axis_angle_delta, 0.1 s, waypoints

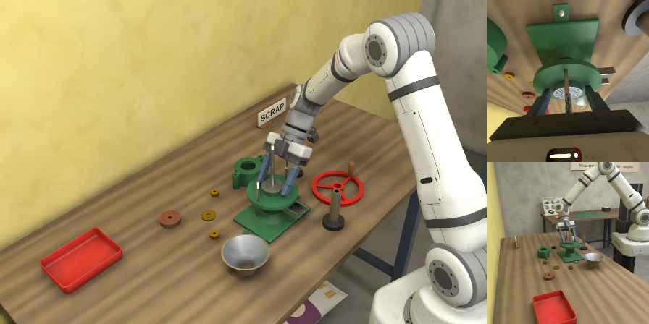R 163 -488 926, 54 20 -82, -34 94 1, 68. Base. Camera 644 321 1709, -35 -72 -60, -88 46 -3

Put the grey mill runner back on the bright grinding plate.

position: -1.0 -0.3 1.5; rotation: -0.93 0.35 0.05 0.2
base: 0.1 0.0 0.0
